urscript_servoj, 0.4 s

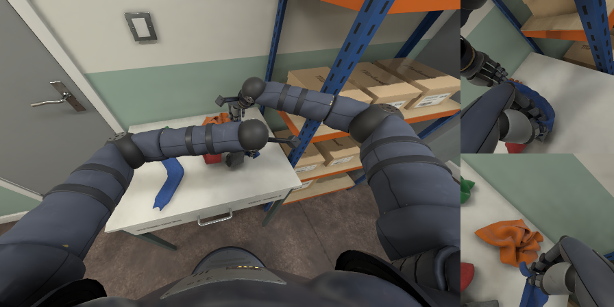R joints 83 28 -87 86 -123 62 -132, 649 -71 967, 1 1 -100, 96 28 1, 0, tips 14 40 125, 22 52 126, 2 50 125, -13 47 122, -28 49 109. L joints 73 4 -82 104 36 -94 79, 469 -120 967, 3 -1 -100, -97 24 -3, 0, tips 14 -39 125, 22 -51 126, 4 -50 125, -13 -47 122, -28 -49 109. Torso joints 703. Base. Head -5 52. Camera 125 -9 1407, 61 -5 -79, -9 -100 0
servoj([1.4440, 0.4959, -1.5115, 1.4997, -2.1498, 1.0845, -2.3032]) # right
rq_move(255) # right
set_thumb([0.014, 0.040, 0.125]) # right
set_index([0.022, 0.052, 0.126]) # right
set_middle([0.002, 0.050, 0.125]) # right
set_ring([-0.013, 0.047, 0.122]) # right
set_little([-0.028, 0.049, 0.109]) # right
servoj([1.2725, 0.0684, -1.4322, 1.8160, 0.6358, -1.6433, 1.3713]) # left
rq_move(255) # left
set_thumb([0.014, -0.039, 0.125]) # left
set_index([0.022, -0.051, 0.126]) # left
set_middle([0.004, -0.050, 0.125]) # left
set_ring([-0.013, -0.047, 0.122]) # left
set_little([-0.028, -0.049, 0.109]) # left
set_torso([0.703])
set_base([0.000, 0.000, 0.0000])
set_head([-0.0877, 0.9069])

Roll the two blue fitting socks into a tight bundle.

servoj([1.4443, 0.4923, -1.5122, 1.4975, -2.1509, 1.0853, -2.3020]) # right
set_thumb([0.020, 0.080, 0.104]) # right
set_index([0.019, 0.029, 0.115]) # right
set_middle([0.005, 0.040, 0.120]) # right
servoj([1.2728, 0.0717, -1.4303, 1.8196, 0.6372, -1.6437, 1.3706]) # left
set_thumb([0.021, -0.078, 0.104]) # left
set_index([0.018, -0.029, 0.115]) # left
set_middle([0.005, -0.039, 0.120]) # left
set_base([0.000, 0.000, 0.2002])
set_head([-0.0860, 0.9070])
